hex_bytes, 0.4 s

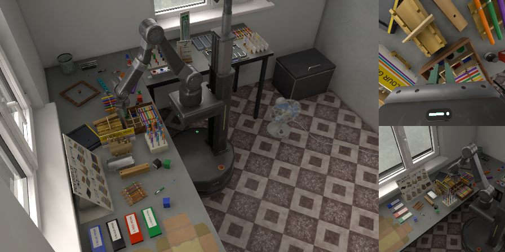R -415 1406 1455, 0 100 0, 17 0 99, 14. Base. Camera 1514, -1 72 69, 100 2 0

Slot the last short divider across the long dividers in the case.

93072A79A8097FDB91DF8800800800
